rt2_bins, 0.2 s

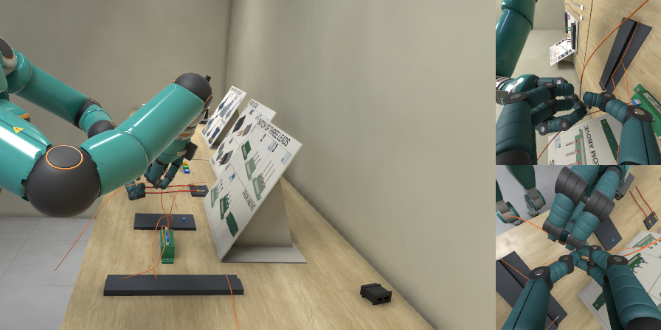R 451 -37 166, -19 53 -83, 53 76 37, 0, tips 0 -4 145, 12 5 147, -12 2 147. L 420 -45 163, 41 -88 -24, -1 26 -97, 11, tips 0 15 129, 12 -14 130, -12 -14 130. Base. Camera 421 -1020 435, 21 95 -22, 98 -19 9

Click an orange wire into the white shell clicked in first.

0 128 128 128 128 128 128 254 128 128 128 128 128 128 128 128 128 128 128 128 128 128 128 248 128 124 127 128 132 127 128 133 127 128 128 128
